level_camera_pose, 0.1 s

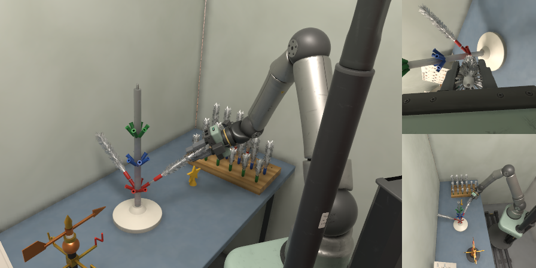R 18 590 1023, -85 52 -3, 51 84 18, 31. Base. Camera 787, 4 45 89, 100 -8 0
R504648506415552497551584518031 B500500500

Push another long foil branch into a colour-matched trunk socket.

R502649505415552497551584518026
